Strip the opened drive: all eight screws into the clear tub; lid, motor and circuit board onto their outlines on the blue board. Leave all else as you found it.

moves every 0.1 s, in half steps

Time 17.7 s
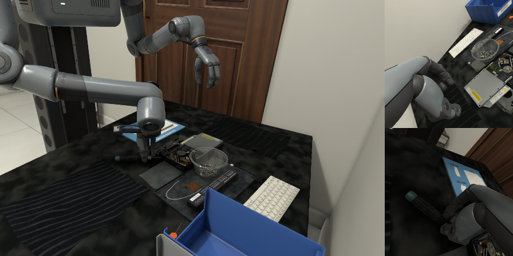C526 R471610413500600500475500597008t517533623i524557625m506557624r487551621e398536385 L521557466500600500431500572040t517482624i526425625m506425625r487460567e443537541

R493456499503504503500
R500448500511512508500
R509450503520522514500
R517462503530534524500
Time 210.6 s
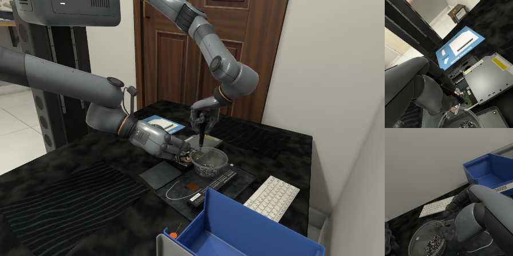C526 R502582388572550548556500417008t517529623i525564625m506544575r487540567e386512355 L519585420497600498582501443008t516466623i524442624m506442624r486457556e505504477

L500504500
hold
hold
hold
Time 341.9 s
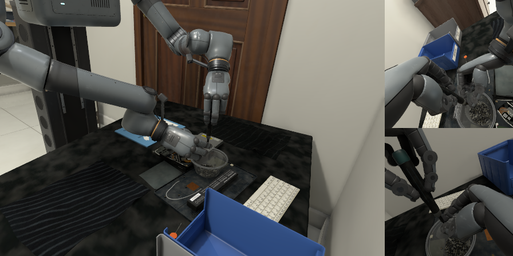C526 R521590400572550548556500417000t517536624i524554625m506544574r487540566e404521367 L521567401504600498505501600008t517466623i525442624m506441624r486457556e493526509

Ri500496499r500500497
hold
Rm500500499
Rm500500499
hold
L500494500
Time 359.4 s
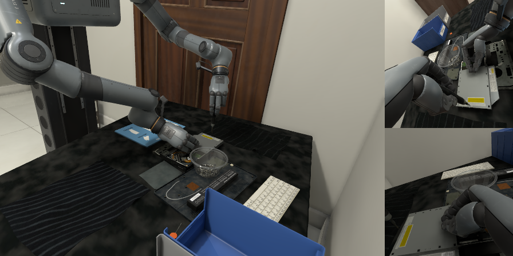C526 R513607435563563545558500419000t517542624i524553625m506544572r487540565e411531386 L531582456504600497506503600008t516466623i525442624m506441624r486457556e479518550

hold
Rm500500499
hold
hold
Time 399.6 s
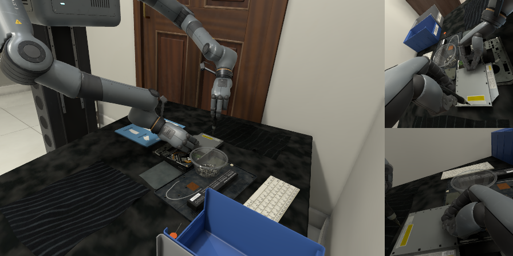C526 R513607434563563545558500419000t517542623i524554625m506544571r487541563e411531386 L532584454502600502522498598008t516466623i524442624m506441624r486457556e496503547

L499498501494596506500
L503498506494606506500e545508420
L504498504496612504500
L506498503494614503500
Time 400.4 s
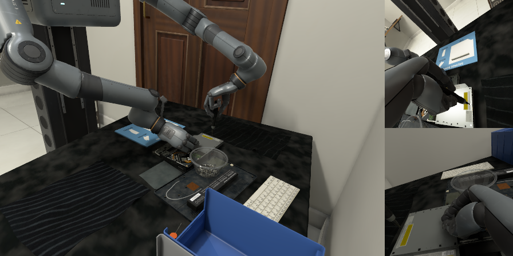C526 R513607434563563545558500419000t517542623i524554625m506544571r487541563e411531386 L533585455497600496598502481008t516466623i524442624m506441624r486457556e508506514

L497504500499532499500
L499504501
hold
hold
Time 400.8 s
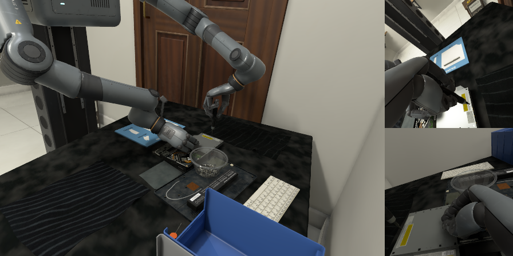C526 R513607434563563545558500419000t517542623i524554625m506544571r487541563e411531386 L533585456497600496594501467008t516466623i524442624m506441624r486457556e509506513

L499500499
hold
hold
hold
L501498499
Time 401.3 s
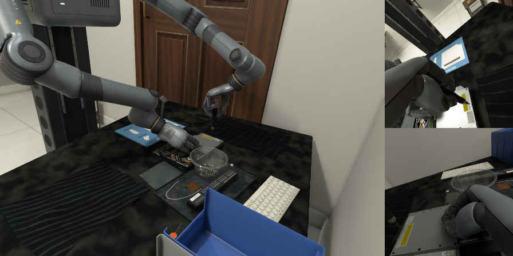C526 R513607434563563545558500419000t517542623i524554625m506544571r487541563e411531386 L532586456497600496594501467008t516466623i524442624m506441624r486457556e509506513

hold
hold
L501502501
hold
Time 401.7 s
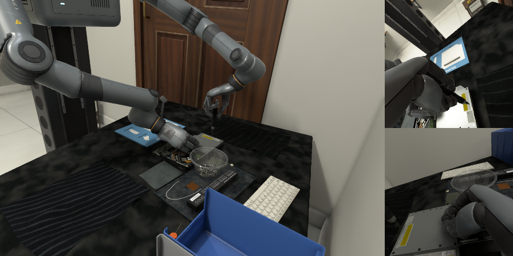C526 R513607434563563545558500419000t517542623i524554625m506544571r487541563e411531386 L533586456497600496594501467008t516466623i524442624m506441624r486457556e509506512

L500502500
hold
hold
hold
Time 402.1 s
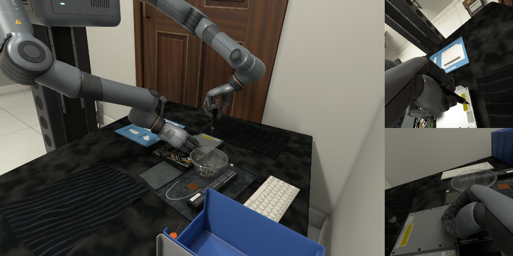C526 R513607434563563545558500419000t517542623i524554625m506544571r487541563e411531386 L533586456497600496594502467008t516466623i524442624m506441624r486457556e509506512

hold
hold
L499502501499482499500
L499504501499458499500t507463481
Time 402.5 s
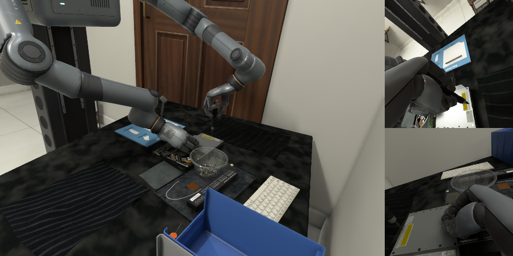C526 R513607434563563545558500419000t517542623i524554625m506544571r487541563e411531386 L532586456498600495597501476008t516466623i524442624m506441624r486457556e509506513

L497502503500428500500
L497502503500402500500e481498577
L496502501500392500500
L494502500500392500500
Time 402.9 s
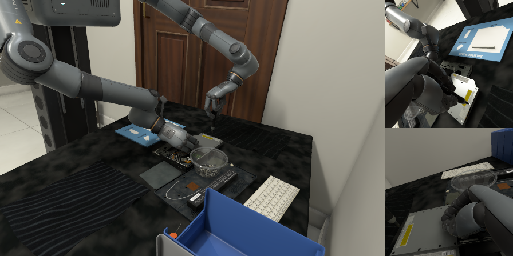C526 R513607434563563545558500419000t517542623i524554625m506544571r487541563e411531386 L532586456501600495593500537008t517466623i525442624m506441624r486457556e505506528

L494502497500392500500
Ri500498500 L496502496499390499500
L496502496499396499500
L496502496500406500500
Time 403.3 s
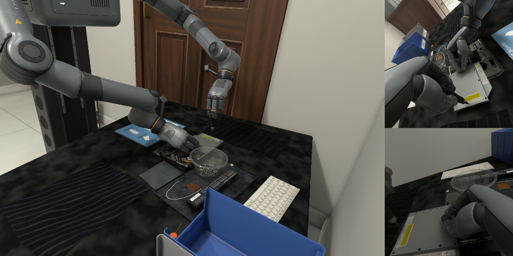C526 R513607434563563545558500419000t517542623i524554626m506544571r487541563e411531386 L531586455505600498538500593008t517466623i525442624m506441624r486457556e496503546

Ri500497499 L499502496499416499500e461502543
L503500497499420499500t505464481
L503502500499420499500e429564523
L506502503499414499500
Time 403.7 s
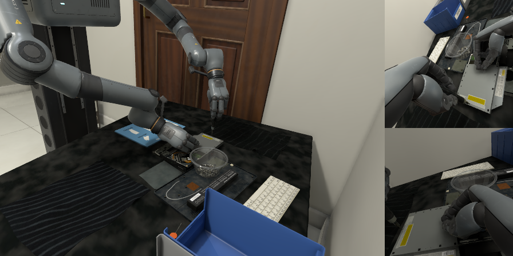C526 R513607434563563545558500419000t517542623i524553626m506544571r487541563e411531386 L531585455505600501470501595008t517466623i525442624m506441624r486457556e486508553

L504502504500406497500
L500502500500398497500
L499502496503392497500
L500504494503388497500
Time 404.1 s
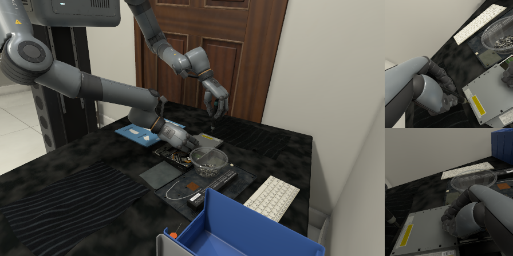C526 R513607434563563545558500419000t517542623i524553626m506544571r487541563e411531386 L532585455503600504412501548008t517466623i525442624m506441624r486457556e464531544

L501504496503388497500
L500504497501388499500
L499504499501388499500
L499506499503390500500e512516388
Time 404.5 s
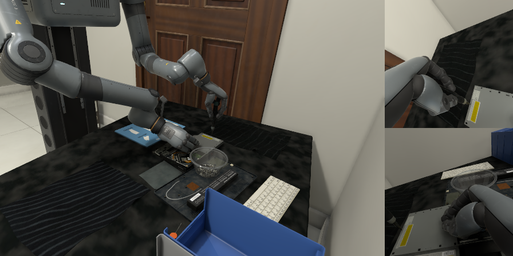C526 R513607434563563545558500419000t517542623i524553626m506544571r487541563e411531386 L532585454499600504406501467008t517466623i525442624m506441624r486457556e453544519

L500502497503404500500t504464482e539500418
L503494500503430500500
L503492500504484501500
L501494496503552503500
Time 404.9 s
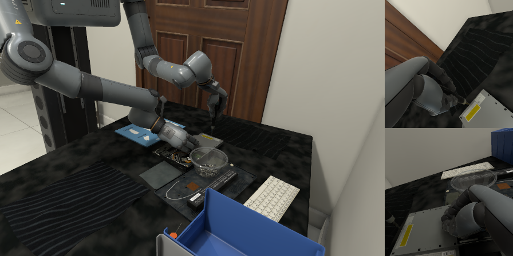C526 R513607434563563545558500419000t517542623i524553626m506544571r487541563e410531386 L533584454497600505420501440008t517466623i525442624m506441624r486457556e459544506

L501496496501596504500
R501502501 L501498499501610507500
L500498497499612507500
R500502500 L499498496496614507500
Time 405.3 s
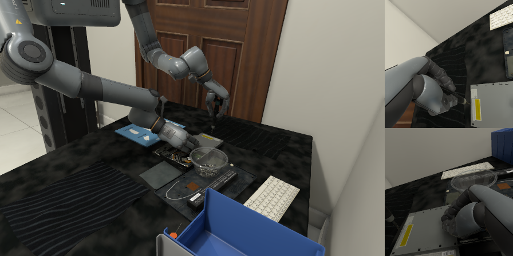C526 R514607434563563545558500419000t517542623i524553626m506544571r487541563e411531386 L533584454498600508401497517008t517466623i525442624m506441624r486457556e460540528

L500498497496614507500e545440606
L501498501496612504500
L501496504493606504500
Ri500498499 L504496504493598504500
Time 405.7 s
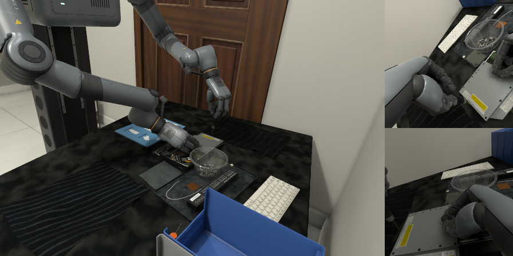C526 R513607435563563545558500419000t517542623i524553626m506544571r487541563e411531386 L533584454501600506445496583008t517466623i525442624m506441624r486457556e473525548

L506496503493592504500
L501496499493592504500
L497496492496594504500
L494496492496594504500
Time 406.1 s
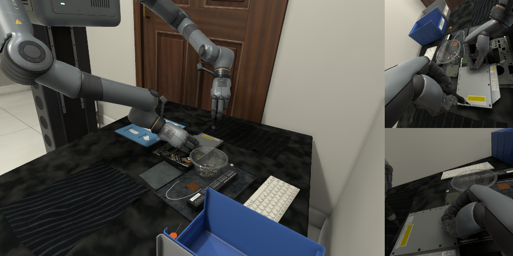C526 R513607435563563545558500419000t517542623i524554625m506544571r487541563e411531386 L532584454502600503511497599008t517466623i525442624m506441624r486457556e491507549

L496496496494594506500
L500498503494600506500
L504500507494608506500
L504500504494612506500
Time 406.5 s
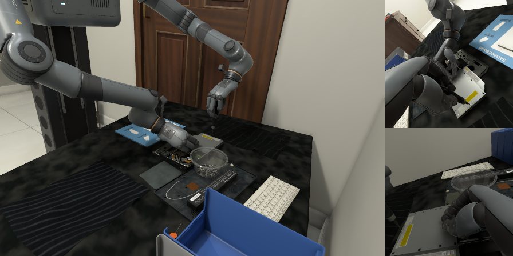C526 R513607435563563545558500419000t517542623i524554625m506544571r487541563e411531386 L532585455500600499576501564008t517466623i525442624m506441624r486457556e500507536

L503498503493614504500
L501498501493614501500e537490408
L501498501496612499500
L501500501497592497500
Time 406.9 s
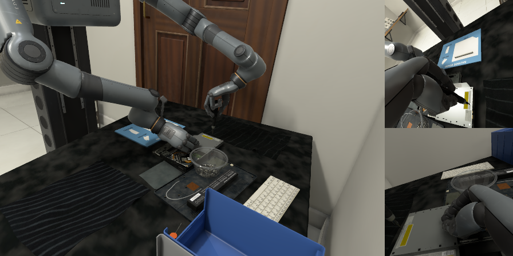C526 R513607434563563545558500419000t517542623i524554625m506544571r487541563e411531386 L533585455497600496599502487008t517466623i525442624m506441624r486457556e508507517

L499502501499560499500
L499504501499532499500
L499504501
hold
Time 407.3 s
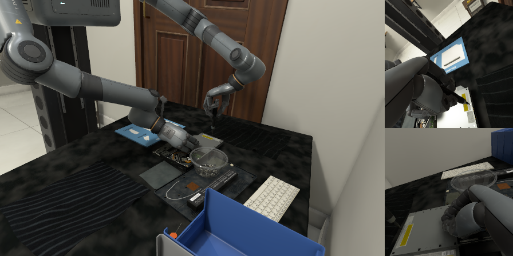C526 R513607434563563545558500419000t517542623i524554625m506544571r487541563e411531386 L533585456497600495594501467008t517466623i525442624m506441624r486457556e508507513

L500502500501500499500t503464482
hold
hold
hold
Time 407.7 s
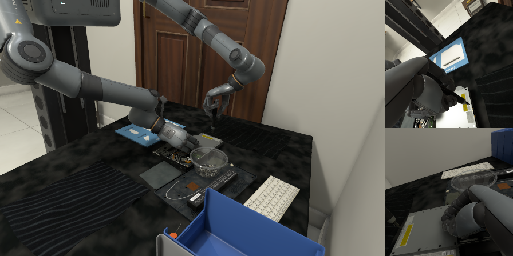C526 R513607434563563545558500419000t517542623i524554625m506544571r487541563e411531386 L533586456497600496594501467008t516465623i525442624m506441624r486457556e508507513

hold
hold
hold
L499498499
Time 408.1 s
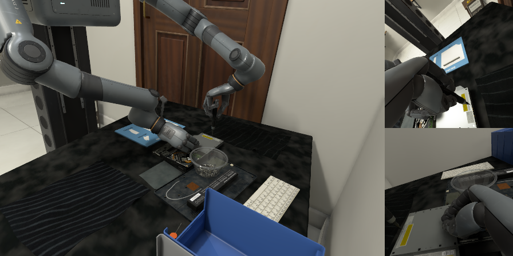C526 R513607434563563545558500419000t517542622i524554625m506544571r487541563e411531386 L533586456497600496594501467008t516465623i525442624m506441624r486457556e508507513

L497496497
L499498499
L500502500
hold
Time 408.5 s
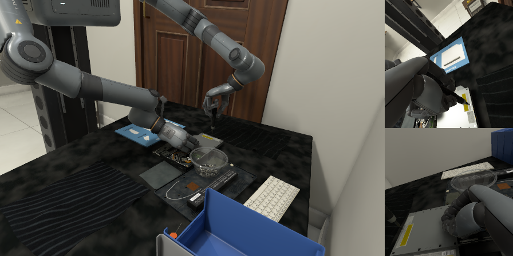C526 R513607434563563545558500419000t517542622i524554625m506544571r487541563e411531386 L532585456497600496594501467008t516465623i525442624m506441624r486457556e508507513

L500502500
hold
hold
hold
